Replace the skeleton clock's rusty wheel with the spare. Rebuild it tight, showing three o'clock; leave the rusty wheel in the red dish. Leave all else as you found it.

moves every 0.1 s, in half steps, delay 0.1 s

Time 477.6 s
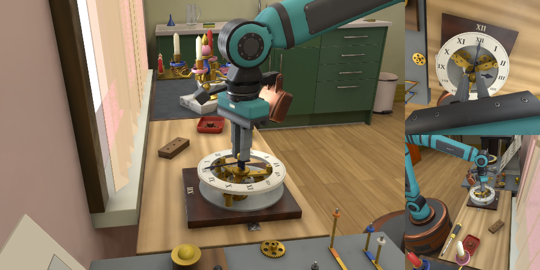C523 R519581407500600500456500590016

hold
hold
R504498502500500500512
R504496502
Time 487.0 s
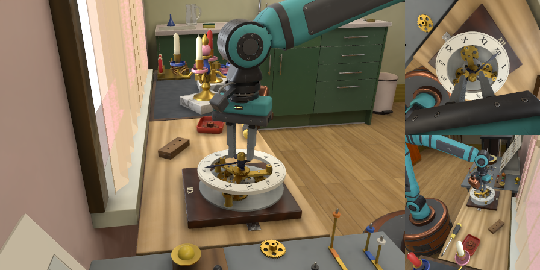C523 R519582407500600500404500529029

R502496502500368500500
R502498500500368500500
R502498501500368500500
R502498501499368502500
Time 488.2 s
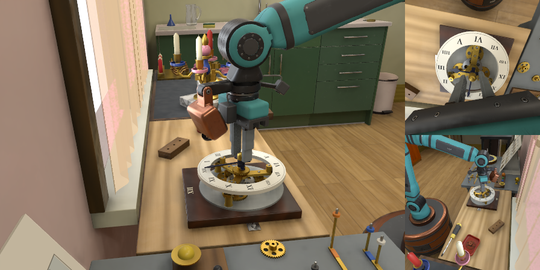C523 R519581408500600500565500424029

R503498500500368500500
R503498501500368500500
R503496501500368500500
R502498502500368500500
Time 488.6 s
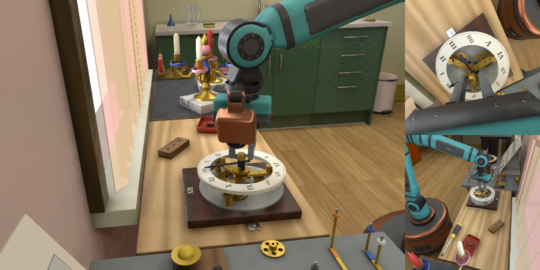C523 R519581407500600500599500486029

R502496502500368500500
R502496501500368500500
R502496501500368500500
R502498501500368500500
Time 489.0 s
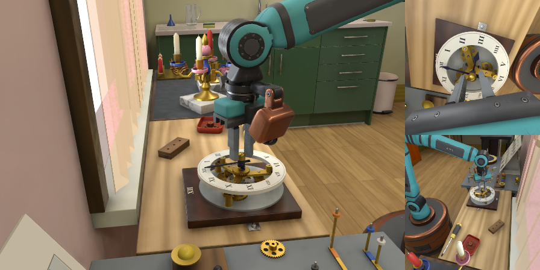C523 R519581407500600500571500570029

R501498502500376500500
R503498501500414500500
R502498501502458499500
hold
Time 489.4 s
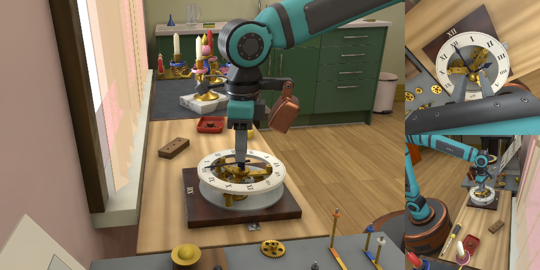C523 R519581407500600499512501599029

hold
hold
R502496502498500500471
hold
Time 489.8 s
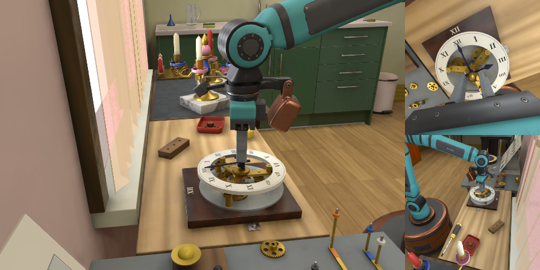C523 R519582408500600500510500600023

hold
hold
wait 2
R502498502500546500500
R502500502500592500500
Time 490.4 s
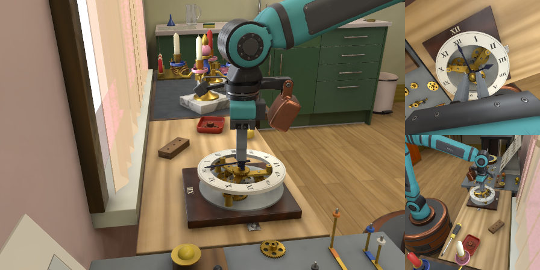C523 R519581408500600500511500599017

R502500502500624500500
R503502501500630500500
R503502501500632500500
R501502501500632500500
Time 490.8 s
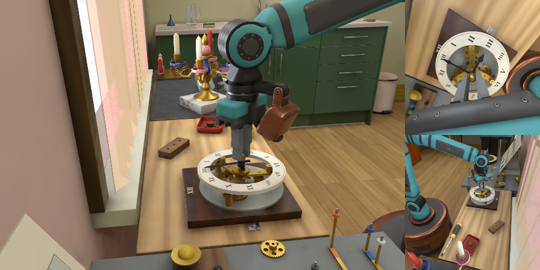C523 R519582408500600500581500558017

R502502501500632500500
R502502501500632500500
R502502500500632500500
R502502502500632500500
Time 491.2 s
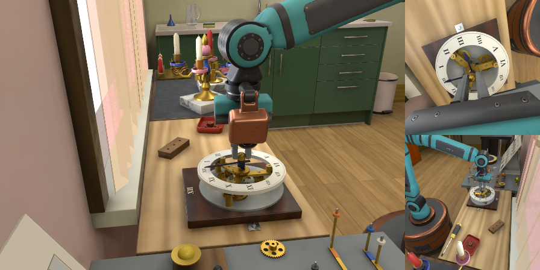C523 R519582408500600500600500491017

R502502502500632500500
R503502501500632500500
R501502502500632500500
R501502501500634500500
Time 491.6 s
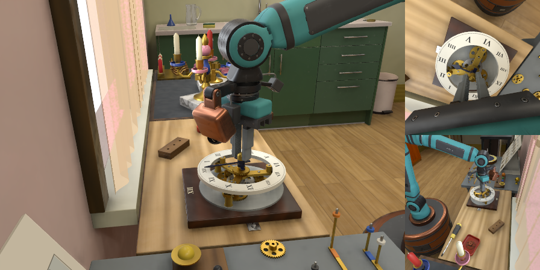C523 R519582408500600500553500415017

R502502501500634500500
R502502501500632500500
R502502500500632500500
R502502502500632500500
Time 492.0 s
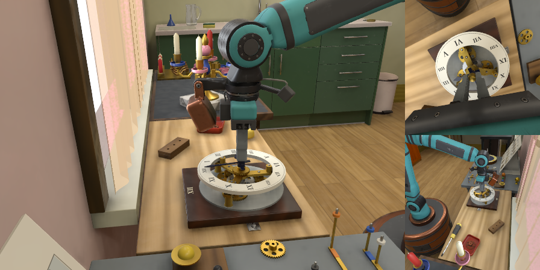C523 R519582407500600500473500404017

R502502501500632500500
R501502502500632500500
R501502502500632500500
R502502501500632500500
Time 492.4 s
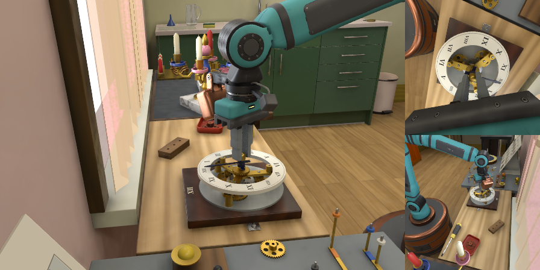C523 R519582407500600500411500454017

R502502501500632500500
R502502501500632500500
R502502502500634500500
R502502502500634500500
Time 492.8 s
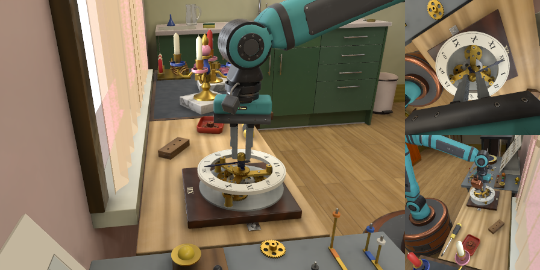C523 R519582407500600500403500524017

R503502501500632500500
R503502501500624500500
R501502501500586500500
R502502501500544500500
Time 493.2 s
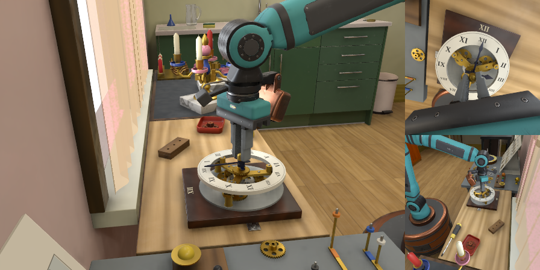C523 R519582407500600500454500589017

hold
hold
hold
R502500501500498500512
R502498501
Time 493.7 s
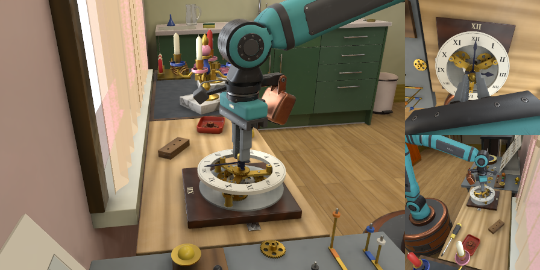C523 R519582407500600500459500591017

hold
R504494502
hold
hold
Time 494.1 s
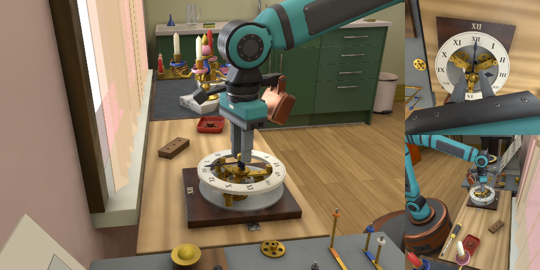C523 R519582408500600500459500591029

hold
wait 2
R502498501500456500500
R502498501500410500500
R502498501500376500500
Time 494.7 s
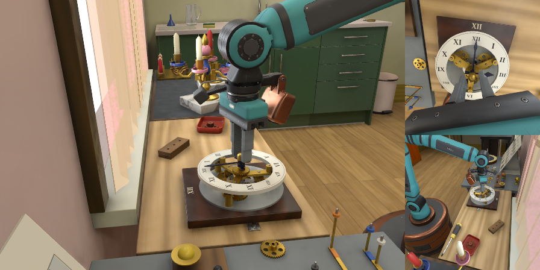C523 R519582408500600500446500584029

R502496501500368500500
R501496502500368500500
R503496501500368500500
R502498501500368500500
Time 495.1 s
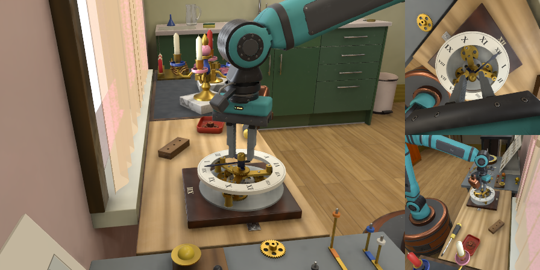C523 R519582408500600500402500519029

R502498502500368502500
R502498500500368502500
R502496501500368500500
R503496502500368500500
